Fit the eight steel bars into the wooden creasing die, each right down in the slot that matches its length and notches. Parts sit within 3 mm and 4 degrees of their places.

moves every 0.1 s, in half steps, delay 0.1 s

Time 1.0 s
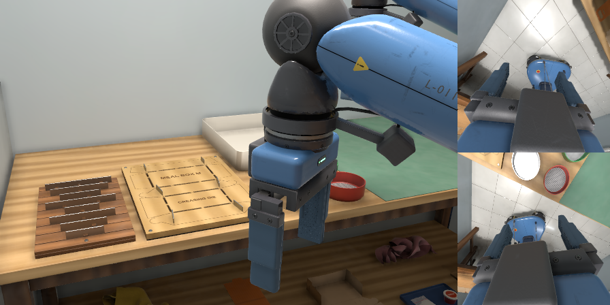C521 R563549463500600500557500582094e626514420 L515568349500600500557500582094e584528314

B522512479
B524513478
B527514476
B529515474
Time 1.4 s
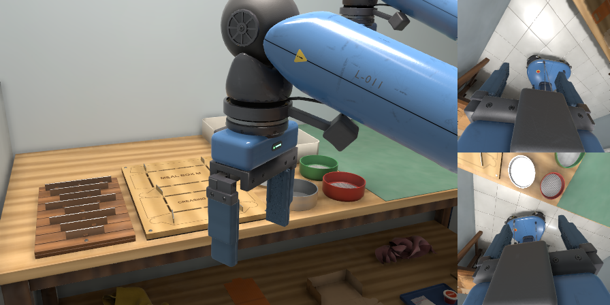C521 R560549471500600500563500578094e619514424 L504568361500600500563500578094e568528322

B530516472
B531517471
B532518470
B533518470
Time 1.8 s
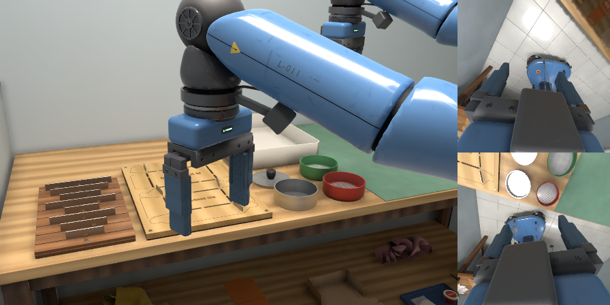C521 R557549481500600500569500572094e612514429 L491568376500600500569500572094e552528332

B535519469
B536519468
B536519467
B536519467
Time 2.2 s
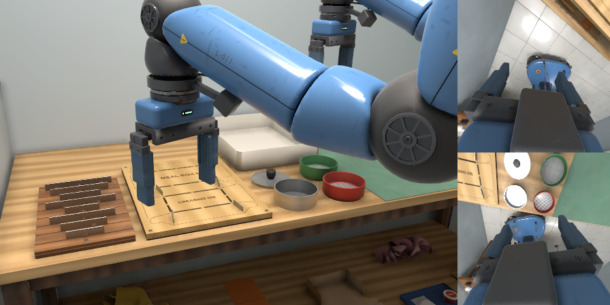C521 R555549492500600500576500565094e604514436 L479568394500600500576500565094e535528345

B536519467
B535519467
L502498499 B535519467
B535519467
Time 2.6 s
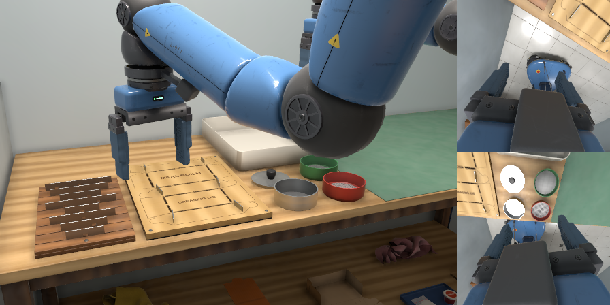C521 R553549504500600500582500557094e597514443 L468568415500600500582500557094e519528359

B535519469
B533518470
B532517471
B531516471
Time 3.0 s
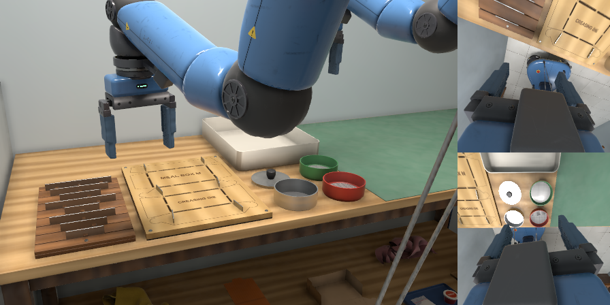C521 R553549516500600500587500549094e591514450 L460568435500600500587500549094e505528374

B530516473
B527515474
B525514476
B524513478
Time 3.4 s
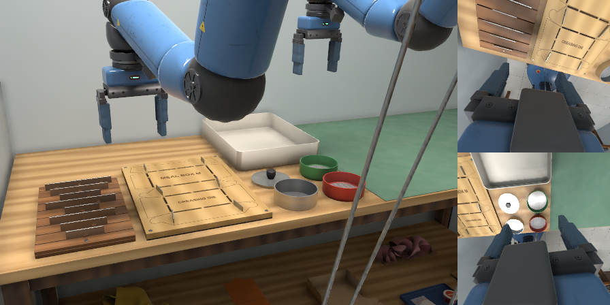C521 R554549525500600500591500542094e587514455 L455568450500600500591500542094e497528385

B522512480
B520511482
B517510484
B515509486
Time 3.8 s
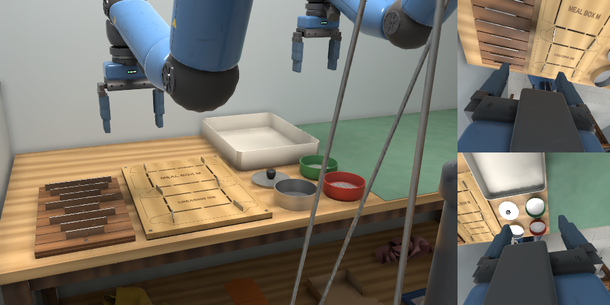C521 R555549533500600500593500536094e583514462 L451568465500600500593500536094e488528398

B512507489
B510505491
B507504493
B504503496
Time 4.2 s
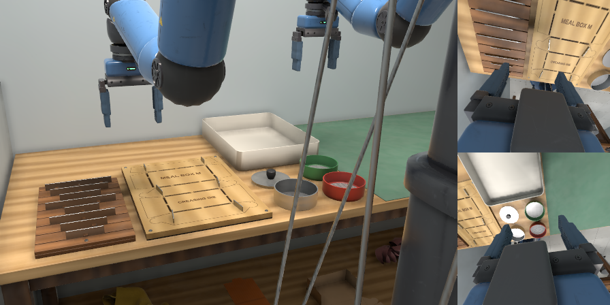C521 R556549536500600500594500533094e582514465 L450568473500600500594500533094e485528404

hold
hold
hold
hold
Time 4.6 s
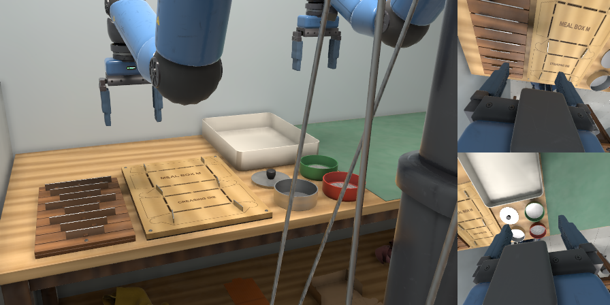C521 R556549537500600500595500532094e582514465 L450568473500600500595500532094e485528404

hold
hold
R497500510 L493502500500488500460
R494500516 L485502496500474500460
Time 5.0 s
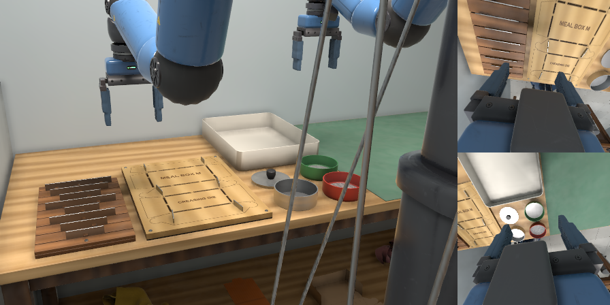C521 R556549537500600500595500532094e581514465 L450568473500600500594500533094e485528404

R496498512 L475504493500456500460
R498498504 L464506491500440500460
L459508490500430500460
L456508490500426500460
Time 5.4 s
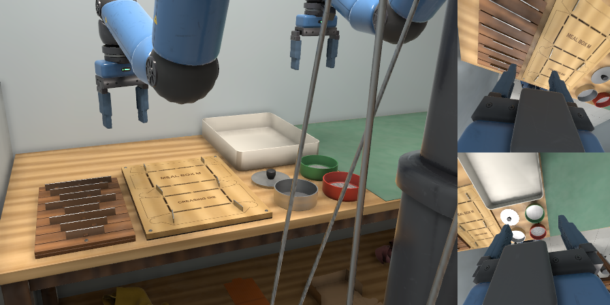C521 R555549539500600500595500532094e581513467 L445569472500600500580500560060e483527404

L456508490500424500464
L456508490500422500500
L456510490500422500500
L456508490500424500500
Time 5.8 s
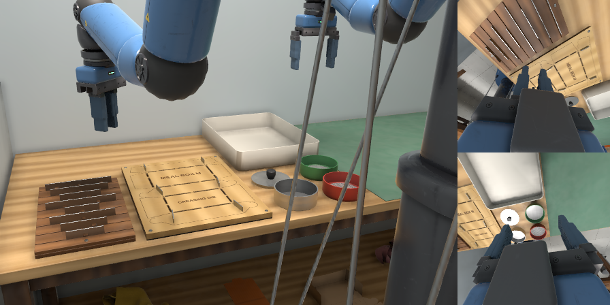C521 R555549539500600500595500532094e581513467 L435571470501600500534500594018e479526405

L459506490501428502500
L464506491501436502500
L475506493500454500500
L482502496500472500500
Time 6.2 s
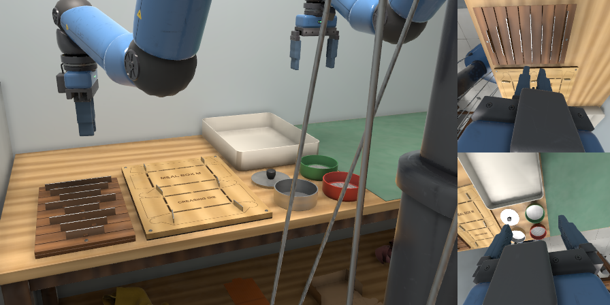C521 R555549539500600500595500532094e581513467 L425573468500600500476500597018e475525406

L492500499500486500500
hold
hold
hold
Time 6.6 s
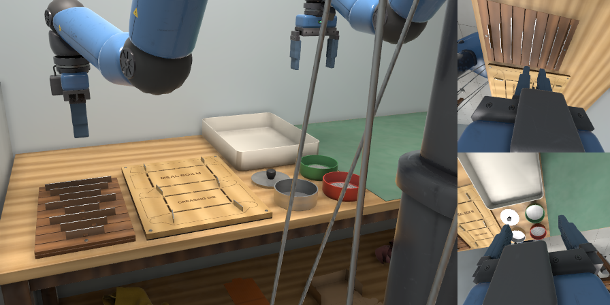C521 R555549539500600500595500532094e581513467 L424573467500600500467500594018e474525406

hold
hold
L502498499
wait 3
R502502499 L500504500
R500514500e500514500 L500514500e500514500
R500530500e498530501 L499528498e500532500
